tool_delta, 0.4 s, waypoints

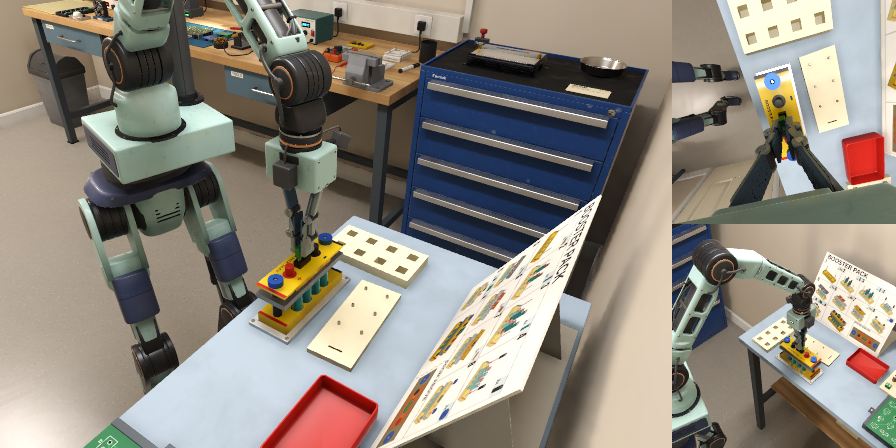R -44 503 685, 0 100 -1, 84 0 -54, 8. Base. Camera 1488, 1 56 83, 100 -3 0

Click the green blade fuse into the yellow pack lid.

R500500510500500500492
